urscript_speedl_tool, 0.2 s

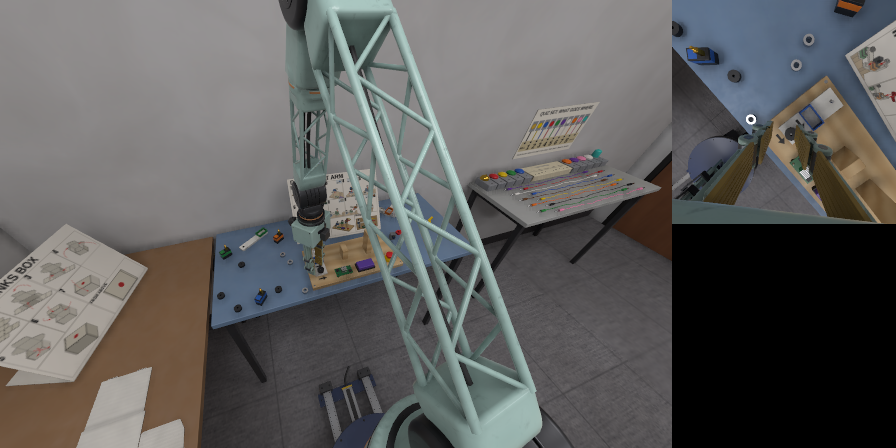R -82 744 603, 0 100 0, 48 0 88, 44. Base. Camera 826, 0 66 75, 100 0 0

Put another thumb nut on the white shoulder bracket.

speedl(in_tool([0.117, -0.159, -0.052, 0.02, 0.01, -1.39]), a=5)
rq_move(185)
set_base([0.000, 0.000, 0.00])
